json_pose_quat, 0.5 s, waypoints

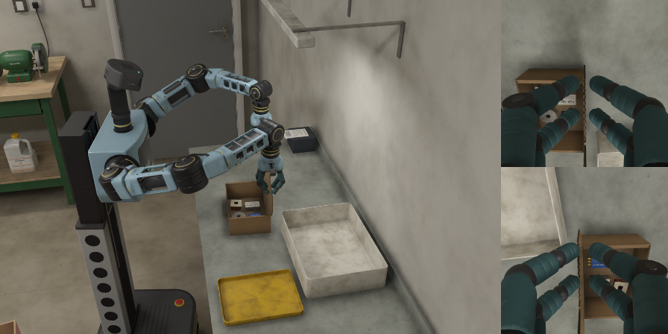R 569 -150 237, -1 0 -100, -100 -8 1, 8, tips 18 -12 131, 19 12 131, -19 12 131, -19 -13 131. L 545 176 236, -1 -1 -100, 100 9 -1, 8, tips 19 12 131, 19 -12 131, -19 -12 131, -19 13 131. Base. Camera 522 -1576 1222, -1 85 -53, 100 0 -2
{"right": {"position": [0.569, -0.150, 0.237], "rotation": [0.005, 0.734, -0.679, -0.005], "gripper": 0.008, "thumb": [0.018, -0.012, 0.131], "index": [0.019, 0.012, 0.131], "middle": [-0.019, 0.012, 0.131], "ring": [-0.019, -0.013, 0.131]}, "left": {"position": [0.545, 0.176, 0.236], "rotation": [0.000, -0.674, -0.739, 0.004], "gripper": 0.008, "thumb": [0.019, 0.012, 0.131], "index": [0.019, -0.012, 0.131], "middle": [-0.019, -0.012, 0.131], "ring": [-0.019, 0.013, 0.131]}, "base": [0.000, 0.000, 0.000]}

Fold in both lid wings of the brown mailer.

{"right": {"position": [0.577, -0.147, 0.238], "rotation": [0.002, 0.740, -0.673, 0.001], "thumb": [0.018, -0.013, 0.131], "index": [0.019, 0.012, 0.130], "middle": [-0.019, 0.012, 0.132]}, "left": {"position": [0.544, 0.176, 0.236], "rotation": [0.000, -0.675, -0.738, 0.002], "thumb": [0.019, 0.012, 0.132], "index": [0.019, -0.013, 0.131], "middle": [-0.019, -0.013, 0.131]}}
